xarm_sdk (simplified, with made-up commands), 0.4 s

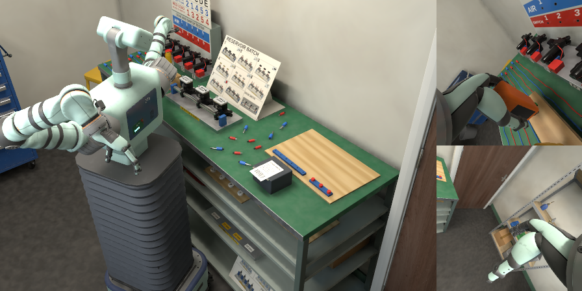R 353 -432 505, 0 0 -100, 100 0 0, 81, tips 13 -10 103, 18 89 104, 3 90 105. L -357 738 184, 1 1 -100, 90 -43 0, 66, tips 13 0 104, 20 -79 106, 5 -79 106. Base. Camera 1057 -1141 1284, -40 69 -60, 88 47 -4
right.set_servo_cartesian([352.8, -431.9, 504.9, 179.8, -0.1, 90.1])
right.set_gripper_position(850)
right.move_thumb(12.6, -10.4, 103.3)
right.move_index(17.8, 89.0, 104.3)
right.move_middle(3.4, 89.6, 105.3)
left.set_servo_cartesian([-356.7, 738.4, 184.2, 179.8, -0.8, 64.6])
left.set_gripper_position(696)
left.move_thumb(12.8, -0.1, 104.2)
left.move_index(20.5, -78.7, 105.7)
left.move_middle(5.2, -78.7, 105.6)
base.move(0.0, 0.0, 0.0)

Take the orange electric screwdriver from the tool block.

right.set_servo_cartesian([353.0, -432.1, 504.8, 180.0, -0.2, 90.1])
left.set_servo_cartesian([-355.8, 739.1, 172.9, 179.8, -0.9, 64.5])
left.set_gripper_position(702)
left.move_index(20.4, -78.9, 105.6)
left.move_middle(5.2, -78.9, 105.7)
base.move(-0.2, 0.1, 0.0)
